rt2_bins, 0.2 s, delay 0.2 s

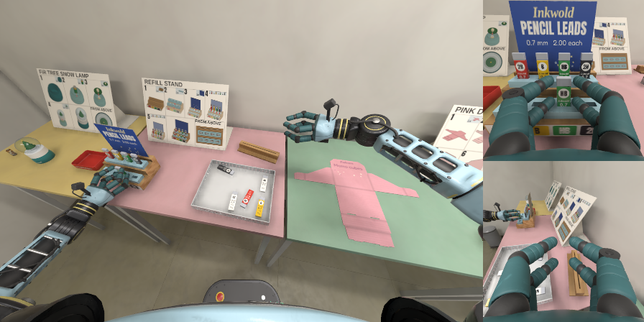R 575 -157 249, 43 86 -26, 90 -43 5, 16, tips 19 -16 131, 19 16 131, -19 16 132, -19 -16 131. L 499 483 77, 97 -23 0, -23 -97 0, 27, tips 19 21 131, 19 -22 131, -19 -21 131, -19 21 131. Base. Head 1 49. Camera 130 1 585, 65 1 -76, 1 -100 0

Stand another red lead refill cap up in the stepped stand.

0 128 128 128 128 128 128 218 128 128 128 128 128 128 128 128 128 128 128 128 120 119 130 132 122 119 191 128 128 128 128 128 128 128 128 128 128 128 128 128 128 128 128 128
